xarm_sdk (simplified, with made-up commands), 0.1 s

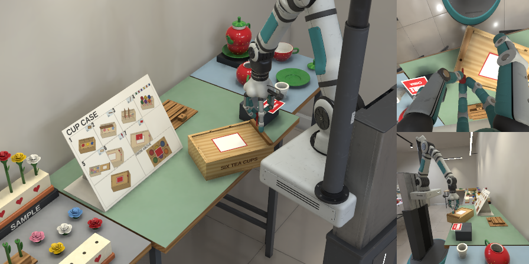R 467 -137 153, 0 1 -100, 86 51 1, 8, tips 0 -12 146, 90 -29 144, 7 10 146, -7 10 146, -89 -29 145. Base. Camera -714 1315 1435, 58 -57 -59, -70 -71 -1
arm.set_servo_cartesian([467.5, -137.1, 153.4, 179.6, -0.5, 120.8])
arm.set_gripper_position(44)
arm.move_thumb(0.0, -11.9, 145.9)
arm.move_index(90.2, -29.5, 144.3)
arm.move_middle(6.8, 9.6, 145.9)
arm.move_ring(-7.5, 10.1, 145.6)
arm.move_little(-88.7, -29.0, 145.2)
base.move(0.0, 0.0, 0.0)

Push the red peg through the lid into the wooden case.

arm.set_servo_cartesian([446.9, -141.2, 144.9, 180.0, 0.1, 127.3])
arm.set_gripper_position(57)
arm.move_thumb(0.0, 14.9, 126.0)
arm.move_index(89.3, -28.8, 144.8)
arm.move_middle(-7.0, -11.3, 128.1)
arm.move_ring(6.5, -9.8, 128.7)
arm.move_little(-89.3, -29.4, 145.0)
base.move(0.1, -0.2, 0.0)
